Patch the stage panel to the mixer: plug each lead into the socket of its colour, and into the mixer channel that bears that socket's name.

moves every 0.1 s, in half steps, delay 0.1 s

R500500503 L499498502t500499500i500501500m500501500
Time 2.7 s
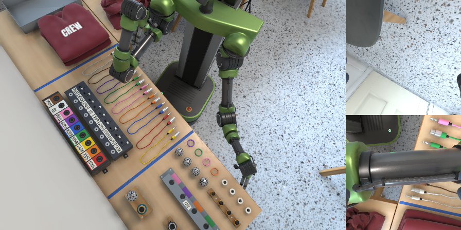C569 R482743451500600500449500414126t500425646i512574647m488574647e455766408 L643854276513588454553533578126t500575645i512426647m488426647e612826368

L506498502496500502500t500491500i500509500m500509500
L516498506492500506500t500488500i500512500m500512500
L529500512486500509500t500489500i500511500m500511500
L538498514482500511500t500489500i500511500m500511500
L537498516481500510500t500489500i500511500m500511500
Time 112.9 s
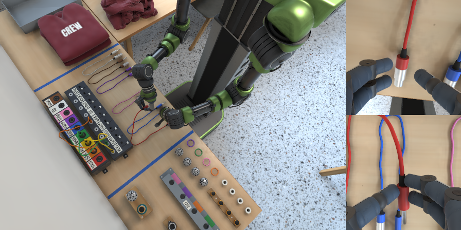C569 R486787365480596481428499569007t500487644i512510646m488511646e529745461 L520803352513599506436504577026t500522646i512479647m488479646e602745373

L504540498
L503532500500504500500t500495500i500504500m500504500
L502520501i500505500m500505500
L502512501t500495500i500505500
Lt500495500i500505500m500505500
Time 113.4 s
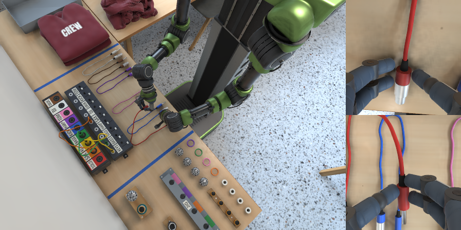C569 R486787365480596481428499569007t500487644i512510646m488511646e529745461 L521811352513599506440504580018t500518646i512482647m488483647e601745373

Rt500515494 Lt500495500i500505500m500505500
Lt500500499i500505500m500500499
Lt500501500i500505500m500499500
Lt500491497i500505498m500507498
Lt500482493i500510496m500514496
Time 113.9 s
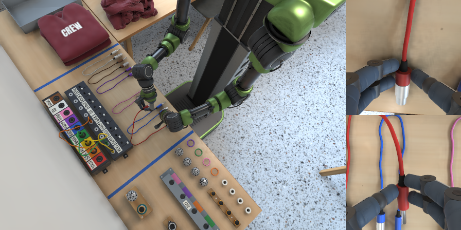C569 R486787365480596481428499569007t500486644i512509646m488511646e529745461 L521811352513599506440504580015t500517646i512487647m488483647e601745373

Lt500477489i500515493m500518493
hold
R500498500 L502498501t500481491i500516493m500519492
R491494492496500505500 L502480501
R479490484491500508500 L498456499499500502500t500482492
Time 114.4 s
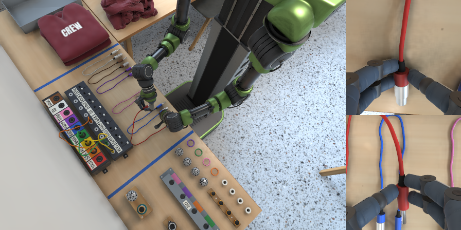C569 R486787365480596481428499569007t500486644i512509646m488511646e529745461 L521811352513599505440504580010t500513644i512487646m488484647e601745373

R465482473485502514500 L482436487493500508500
R456476465480502520500 L464432471488500514500
R449470458479502524500 L438438449480502523500
R443466456476502527500 L422448435475502529500
R440462453475502526500 L410450427471502533500
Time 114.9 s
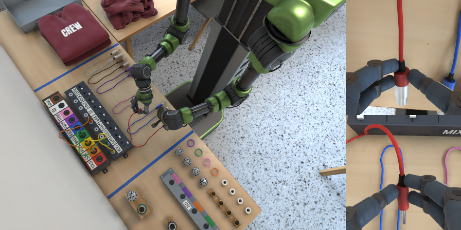C569 R476782358467590470429497570007t500486644i512509646m488511646e528745459 L513798346503600498440504580010t500513644i512487646m488484647e599745372

R442462455474502527500 L410450427470500535500
R445460457474502527500 L411446428470500535500
R446460458474502527500 L413444430470502535500
R448460460474502527500 L413440430470502535500
R449462461474502527500 L411438431470502538500
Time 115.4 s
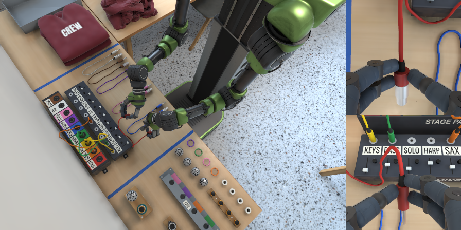C569 R463774348450574455430496572007t500486644i512509646m488511646e527745456 L492787330478595477439505579010t500513644i512487646m488484647e592745368

R451464462474502527500 L413438432470502538500
R452464467475502526500 L416438432469502536500
R454466468475502526500 L419440435469500536500
R457468470474502527500 L420438436469500536500
R458470472474502527500 L422440440470500538500
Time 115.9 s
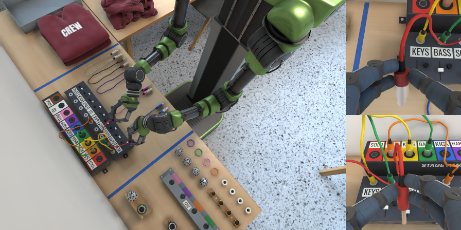C569 R451766340436553444432495573007t500486644i512509646m488511646e525745454 L472774315453578458439505579010t500513644i512487646m488484647e585745364

R461474474474502527500 L425440443469502536500
R464478477475502529500 L431444445469502536500t500483492m500520491
R467482480475502529500 L434444448469502536500
R470486482475502526500 L438446452470502538500
R472492484475500526500 L440446456470502538500
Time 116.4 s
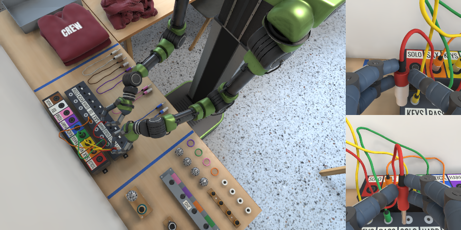C569 R442760335426527438434494575007t500486644i512509646m488511646e523745452 L454761302434551445438505579010t500513644i512487646m488484647e578743361

R473506485475500526500 L445456460469502536500
R474526488478502526500 L451472462470500535500
R477548490482502521500 L461514469476500527500
R481566491487502515500 L468554475483500520500
R487574494 L479582482491500511500
